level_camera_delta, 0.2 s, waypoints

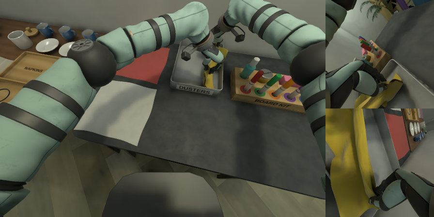R 235 403 551, 40 86 32, -91 35 21, 1, tips 14 21 104, 17 33 102, 4 36 104. L 179 382 376, 3 99 14, -97 0 23, 0, tips 13 -34 103, 19 -45 105, 4 -45 104. Base. Head 0 49. Camera 468, 0 88 48, 100 0 0

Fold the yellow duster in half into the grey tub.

R498501501501500501499t500515496i498494497m501497498 L499500500500500500500t501487495i498511495m500502499 B500500500 E500500
